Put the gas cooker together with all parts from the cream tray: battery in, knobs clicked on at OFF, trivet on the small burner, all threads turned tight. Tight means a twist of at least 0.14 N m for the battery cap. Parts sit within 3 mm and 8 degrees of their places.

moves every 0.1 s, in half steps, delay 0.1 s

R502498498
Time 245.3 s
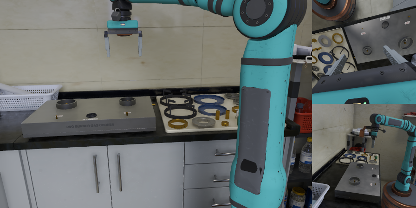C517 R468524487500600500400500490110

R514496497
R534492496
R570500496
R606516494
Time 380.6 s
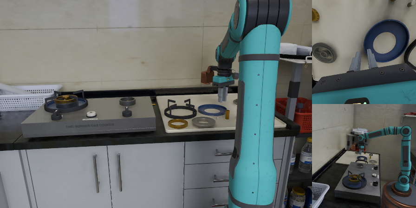C517 R580587539500600500419500442020

hold
hold
R500512498
R500524496
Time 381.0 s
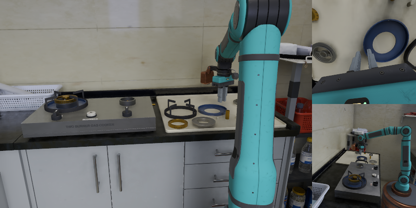C517 R580588539500600500419500442020

R500536496
R500536498
R500528498
R500516498
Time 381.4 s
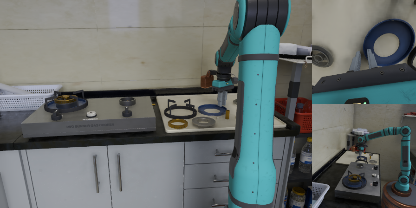C517 R580594539500600500419500442020

hold
R498500498
R498498500502500500480
hold
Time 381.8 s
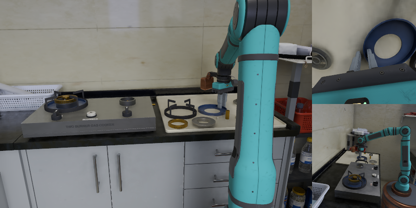C517 R580595539500600500419500442019

hold
hold
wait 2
R500476498
R500452498
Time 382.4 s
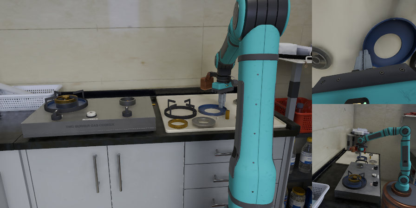C517 R580595539500600500419500442003

R496418496
R488396495
R455388490
R421396484
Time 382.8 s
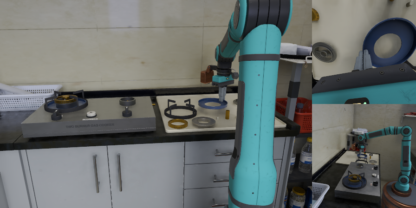C517 R580584539500600501419501442003

R385418480
R365438477
R353458476
R346468474
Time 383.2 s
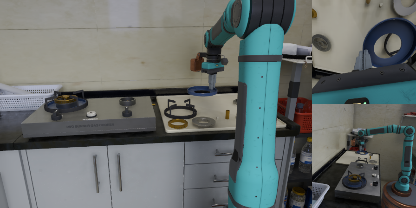C517 R563569536501600501419501442003

R344478474
R342484472
R344492472
R344496474
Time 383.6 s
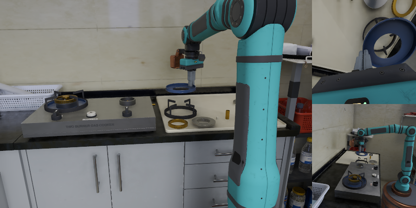C517 R537565532501600501419502442003

R344500474
R342504474
R344510474
R348516474
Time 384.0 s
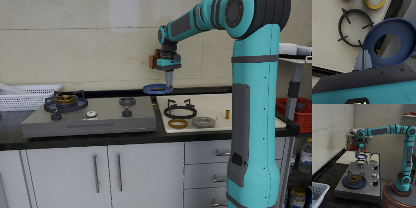C517 R507565527501600501419502442003

R363520477
R383522480
R415524486
R445522491
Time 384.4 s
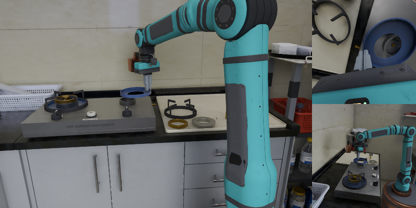C517 R484568524501600501419502442003

R474514493
R490506497
hold
hold
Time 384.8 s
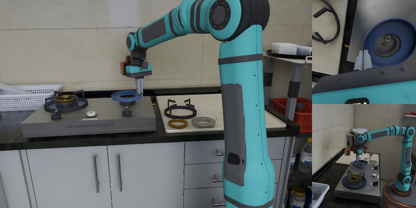C517 R479571523501600501419501442003

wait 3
R504498500
hold
hold
R504496498
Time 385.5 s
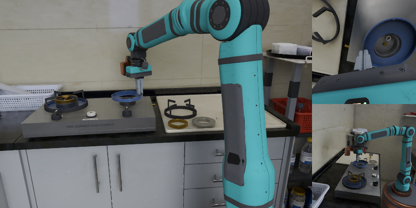C517 R479571523501600501419501442003

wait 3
R500500498498500502500
R500504498
R502508496
R502508496
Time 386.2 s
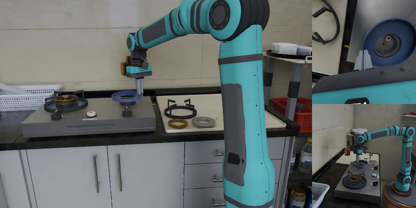C517 R479572523500600500419500442003

R502508496
R502508498
R502510500
R502510500
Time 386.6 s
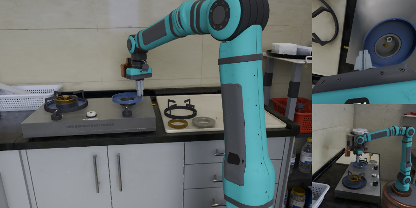C517 R479574523500600500419500442003

R502510498
R502508498
R502508498
R502510498
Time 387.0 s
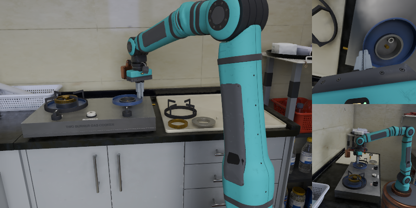C517 R479576523500600500419500442003

R502510498
R502510498
R502506498
hold
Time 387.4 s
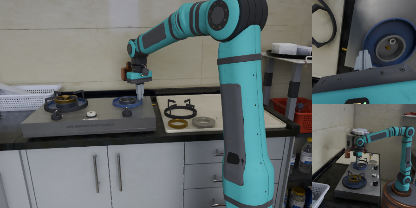C517 R479579523500600500419500442003

hold
hold
R500500500500500500513
hold
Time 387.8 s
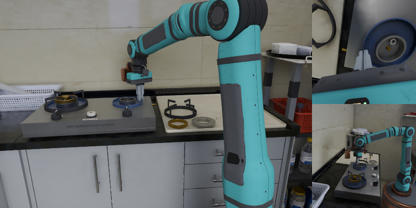C517 R479579523500600500419500442015

hold
R502498498
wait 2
R506476498
R514454495
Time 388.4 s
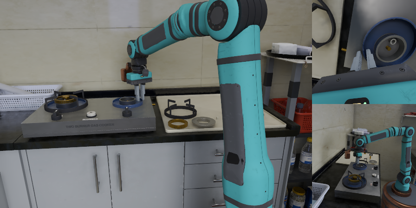C517 R479579523500600500419500442016

R548434489500506500500
R585430484500510500500
R623444480500516500500
R645460476500518500500
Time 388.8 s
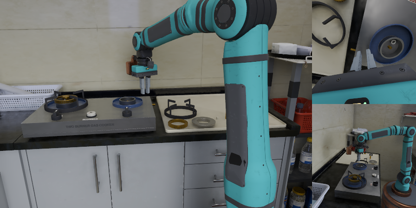C517 R491568521500600500416500446016

R657482474500520500500
R663492473500520500507
R665502471500520500500
R665508471500520498500
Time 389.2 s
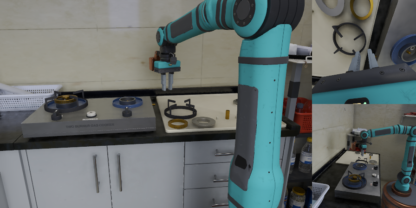C517 R514566517499600500411499455023

R663512471500520498500
R661516472500520498500
R663520471502520498500
R663522473502520498500
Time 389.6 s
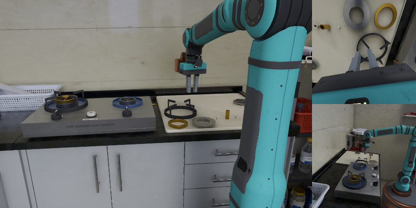C517 R545569512499600500406499467023

R661524474500520498500
R661528474500520498500
R659530474500520496500
R657532472500520496500
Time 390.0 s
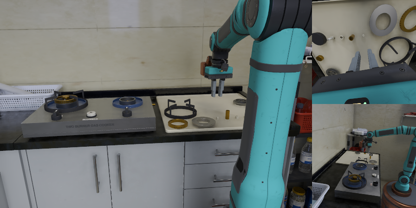C517 R572573508498600500402499479023

R643532474500518496500
R625532479500516498500
R593528483500512498500
R563522489500508498500
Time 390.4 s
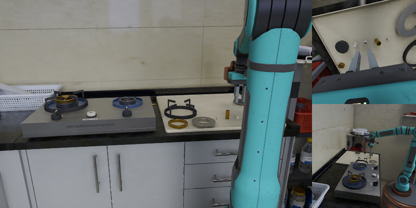C517 R594579504499600500401499489023

R534512492
R516506497
hold
hold
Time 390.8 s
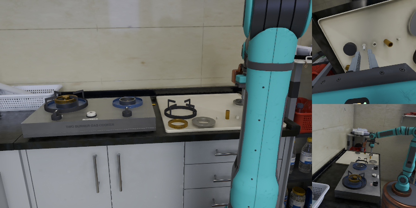C517 R599581504500600500400500490023

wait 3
R498498498
R496498498
hold
hold
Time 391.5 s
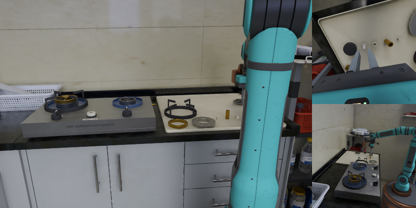C517 R598581504500600500400500490023

hold
R498514498
R498530498
R498544498
R500546498
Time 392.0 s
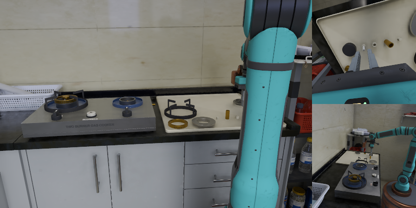C517 R598584504500600500400500490023

R500534498
R500520498
hold
hold
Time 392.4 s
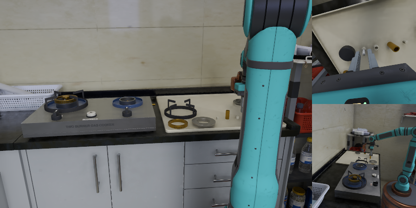C517 R598590504500600500400500490023

hold
R500498498500500500478
hold
hold
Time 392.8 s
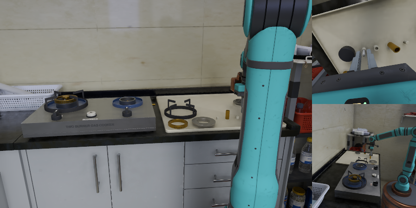C517 R598590504500600500400500490009

hold
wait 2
R498476498
R494450498
R468420498
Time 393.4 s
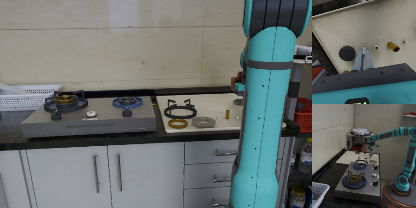C517 R598587504500600500400500490007

R434406499
R396410501
R366422503
R350438502
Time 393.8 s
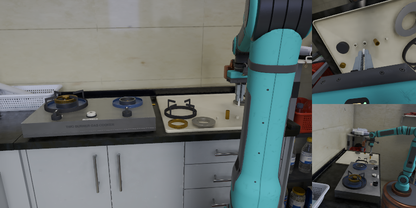C517 R586574504500600500400500490007

R340450502
R338460503
R334466503
R334472503
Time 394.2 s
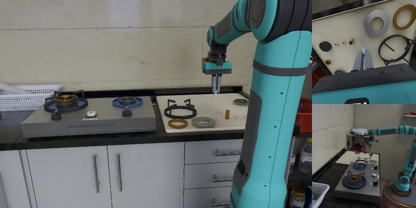C517 R556565505501600500400501490007

R332476503
R332480503
R332482503
R332488503
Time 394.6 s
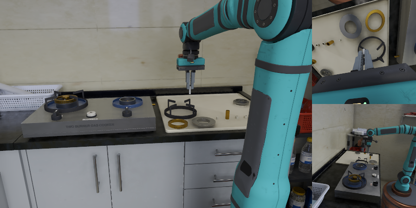C517 R531561506501600500400501490007

R332490503
R332494503
R332498503
R332504503
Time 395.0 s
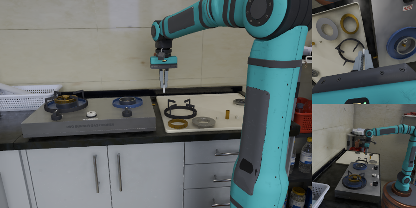C517 R499560507501600500400501490007

R336510503
R350516504
R372522503
R408526501
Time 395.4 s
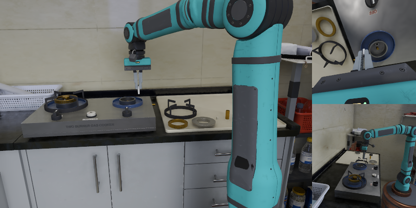C517 R473562507501600500401501490007

R440528501
R470520500
hold
R498502498
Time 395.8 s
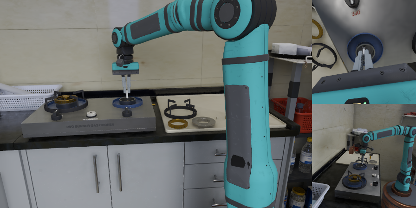C517 R465566508500600500400500490007

hold
hold
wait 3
R504496500
R506496500
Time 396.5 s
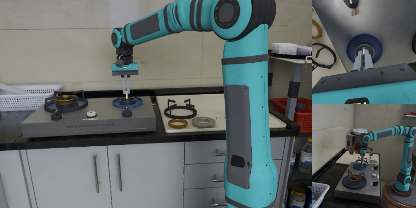C517 R465566508500600500400500490007

hold
R504498498
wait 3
R502500498
R502504498
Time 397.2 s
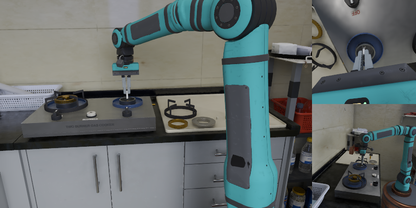C517 R466566508500600500400500490007

R502508498
R502510498
R502510498
R502510498
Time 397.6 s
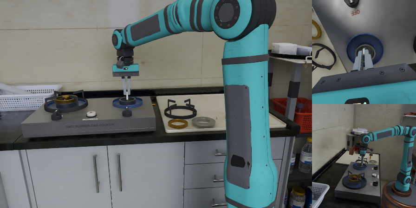C517 R466568508500600500400500490007

R502512498
R502512498
R502512500
R502512500
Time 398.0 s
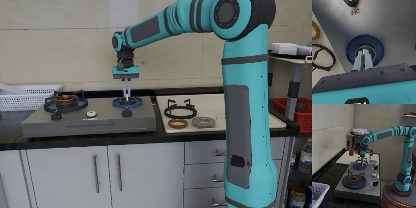C517 R466570508500600500400500490007

R502512498
R502512498
R502508498
hold
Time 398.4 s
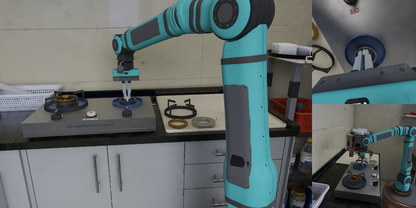C517 R466573508500600500400500490007

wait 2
R502502498
R502508498
R502514498
R502516498
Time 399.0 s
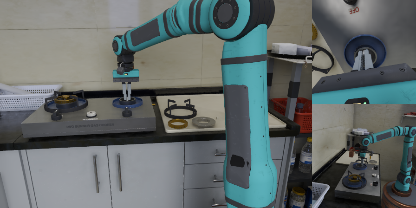C517 R466574508500600501400500490007

R502518498
R502514498
R502508498
R502502498
R502496498
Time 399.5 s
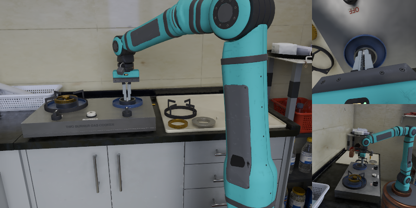C517 R466574508500600500400500490007

R502494498
R502492498
hold
hold
R502496498
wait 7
R502498498500500500510
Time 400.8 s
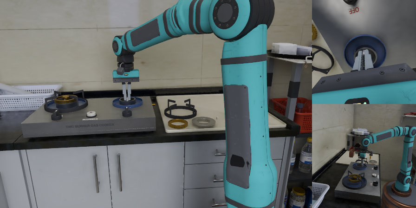C517 R466574508500600500400500490007

hold
hold
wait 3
R502474498
R506452498
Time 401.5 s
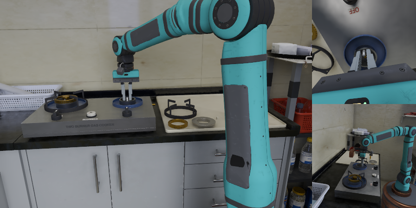C517 R466574508500600500400500490017

R526438497
R556442495
R596458495
R630474493
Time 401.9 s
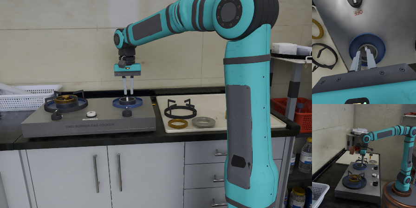C517 R471565507500600500400500490017

R650492490
R656502490500500500514
R658510490
R660516492
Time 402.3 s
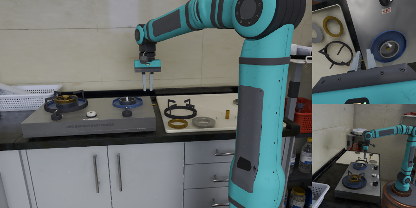C517 R496563506499600500400499490031

R660520490
R658522490
R658526490
R658528492
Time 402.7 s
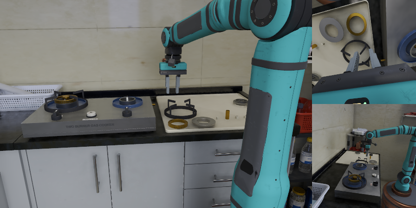C517 R522567505499600500400499490031

R658530492
R656532492
R656534490
R652534490
